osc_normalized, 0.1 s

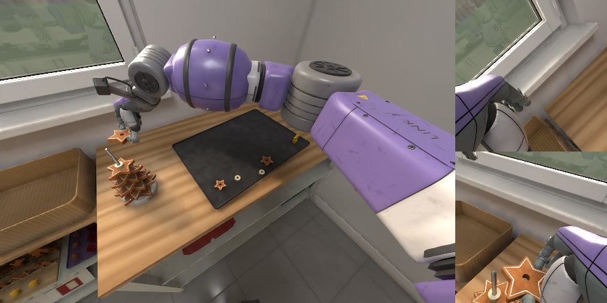R 488 223 230, -24 32 -92, 80 60 0, 22, tips 16 21 107, 17 71 108, 6 45 65, -10 43 58. L 441 447 345, 0 -1 -100, -99 -17 0, 96, tips 15 12 123, 21 -106 124, 4 -106 125, -13 -107 122. Base. Camera 142 -10 507, 68 -9 -73, -13 -99 0

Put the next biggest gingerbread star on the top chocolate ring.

[-0.036, 0.070, -0.001, -0.036, -0.026, 0.007, 0.87, 0.000, 0.000, 0.000, 0.000, 0.000, 0.000, 0.000, 0.000, 0.000, 0.000, 0.000, 0.000, 0.000, 0.000, 0.000, 0.000, 0.000, 0.000, -1.00, 0.000, 0.000, 0.000, 0.000, 0.000, 0.000, 0.000, 0.000, 0.000, 0.000, 0.000, 0.000, 0.000, 0.000, 0.000]
